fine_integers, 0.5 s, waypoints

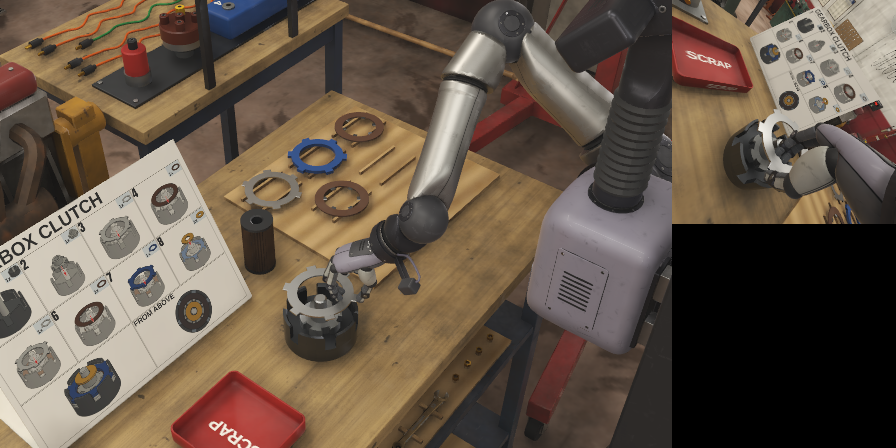R 364 139 947, 4 -3 -100, 90 42 3, 18, tips 13 25 104, 19 56 105, 5 55 105, -8 36 47. Base. Camera -187 890 1938, 45 -59 -67, -79 -61 0
36436,13916,94684,16581,26083,-32,1829,1266,2450,10404,1933,5551,10490,530,5527,10505,-838,3574,4670,0,0,0

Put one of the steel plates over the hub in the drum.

36474,13846,93000,16488,26182,131,348,1473,4158,9814,1844,4680,10222,476,4552,10110,-836,3577,4662,-23,-5,-1
